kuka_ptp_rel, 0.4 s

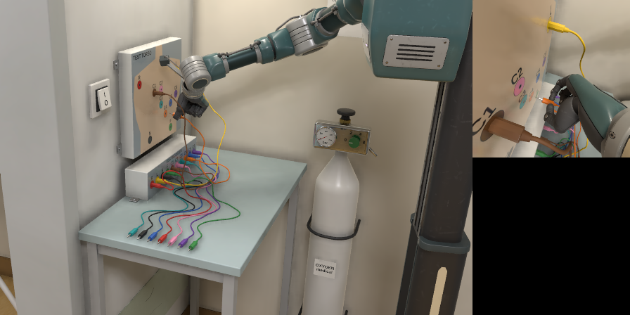R joints 44 53 -64 80 23 -82 146, 575 -448 178, 42 -9 -90, -23 -97 -1, 1, tips 18 34 106, 20 55 108, 7 45 62, -10 43 56, -22 42 51. Torso joints 902. Base. Camera 222 1074 656, 11 -93 -36, -99 -13 4

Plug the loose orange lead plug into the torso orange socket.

PTP_REL {A1 1.30, A2 -1.91, A3 0.25, A4 -3.63, A5 0.39, A6 -0.05, A7 -2.07}
GRIP(0.0)
